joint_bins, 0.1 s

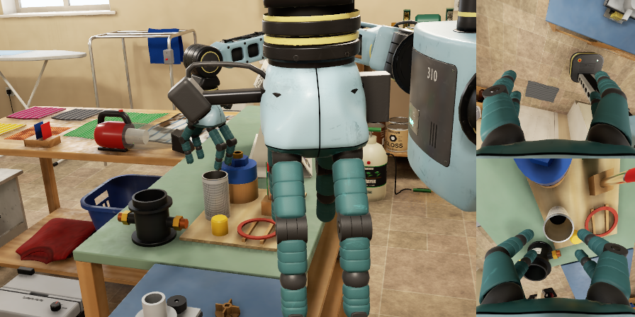R joints 103 65 -107 97 95 -84 -113, 486 -339 154, 1 0 -100, -81 58 -1, 63, tips 19 -39 131, 19 40 131, -19 40 131, -19 -39 131. L joints 21 124 -8 103 -55 97 -83, 344 452 360, 0 0 -100, 0 -100 0, 112, tips 19 66 131, 19 -66 131, -19 -66 131, -19 66 131. Torso joints 750. Base. Camera 383 790 548, 3 -94 -33, -100 -1 -5

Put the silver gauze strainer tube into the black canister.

128 128 128 128 128 128 128 145 128 128 128 128 128 128 128 128 128 128 128 128 128 128 128 128 128 128 128 255 128 128 128 128 128 128 128 128 128 128 128 128 128 128 128 128
